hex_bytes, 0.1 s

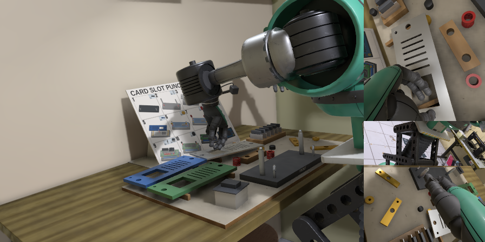R 377 174 1371, 1 100 -1, -10 -1 -100, 30, tips 56 104 74, 27 143 97, 5 153 102, -18 142 101, -40 123 85. L 86 309 1156, -30 88 -38, -54 -48 -69, 23, tips 15 -28 124, 24 -66 125, 6 -66 125, -10 -40 65, -21 -39 59. Base. Camera 1178, -2 18 98, 100 9 0

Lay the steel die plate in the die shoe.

800800800800800800AFA8008008008008008008008008008008008008008008008037E48058E68167D8C0F800800800800800800800800800800800800800800800800800800
